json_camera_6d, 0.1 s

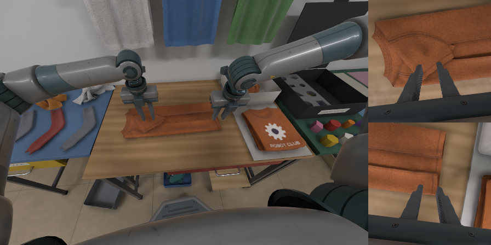R 157 -26 592, -3 42 91, 99 -9 7, 31. L -167 -25 608, -1 58 82, 99 -9 7, 33. Base. Camera 535, 0 -61 -79
{"right": {"position": [0.157, -0.026, 0.592], "rotation": [-0.110, -0.904, 0.413, 0.994, -0.089, 0.070], "gripper": 0.031}, "left": {"position": [-0.167, -0.025, 0.608], "rotation": [-0.116, -0.812, 0.572, 0.993, -0.092, 0.072], "gripper": 0.033}, "base": [0.000, 0.000, 0.000]}

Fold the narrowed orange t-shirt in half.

{"right": {"position": [0.157, -0.026, 0.592], "rotation": [-0.110, -0.904, 0.414, 0.994, -0.088, 0.072], "gripper": 0.031}, "left": {"position": [-0.123, -0.044, 0.622], "rotation": [-0.116, -0.815, 0.567, 0.993, -0.093, 0.070], "gripper": 0.033}, "base": [0.000, 0.000, 0.000]}
